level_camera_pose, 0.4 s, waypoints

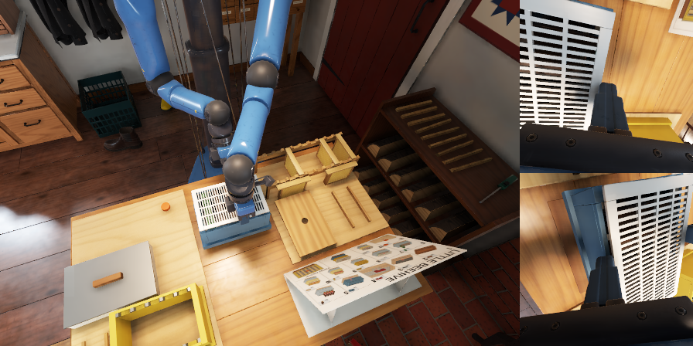R -74 760 488, 15 87 -46, 30 -49 -82, 0. L -22 754 329, 5 99 -16, 32 -17 -93, 0. Base. Camera 921, 3 83 55, 100 -4 0
R482690372515587454530451418000 L495689332505599484532483407000 B500500500

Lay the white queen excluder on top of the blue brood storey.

R482693372516587453530450419000 L495692332505599484533484407000
